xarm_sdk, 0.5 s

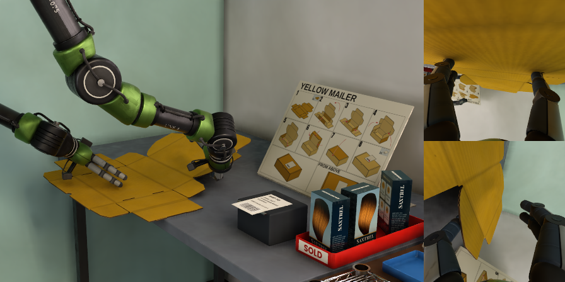R 618 -94 885, 25 94 -24, -27 30 91, 91, tips 0 -56 145, 12 52 147, -12 53 147. L 429 80 819, 78 -23 -59, 24 97 -6, 126, tips 0 76 145, 12 -75 146, -12 -74 147. Base. Camera -318 -1533 1398, 54 80 -27, 83 -56 0
right.set_servo_cartesian([618.2, -94.1, 885.2, 104.5, 19.3, 170.2])
right.set_gripper_position(615)
right.move_thumb(0.0, -55.7, 145.0)
right.move_index(11.5, 52.4, 146.9)
right.move_middle(-11.5, 52.8, 146.8)
left.set_servo_cartesian([429.0, 80.1, 818.8, -174.5, 53.9, 170.5])
left.set_gripper_position(850)
left.move_thumb(0.0, 76.1, 145.3)
left.move_index(11.5, -75.3, 146.2)
left.move_middle(-11.5, -74.1, 146.5)
base.move(0.0, 0.0, 0.0)

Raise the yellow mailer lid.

right.set_servo_cartesian([561.8, -104.2, 971.3, 92.4, 17.6, 184.2])
right.set_gripper_position(507)
right.move_thumb(0.0, -49.6, 146.2)
right.move_index(11.5, 52.8, 146.8)
right.move_middle(-11.5, 52.7, 146.4)
left.set_servo_cartesian([429.3, 80.7, 810.8, -175.4, 53.3, 169.2])
left.set_gripper_position(802)
left.move_thumb(0.0, 72.6, 146.1)
left.move_index(11.5, -72.3, 147.1)
base.move(0.1, -0.2, 0.0)
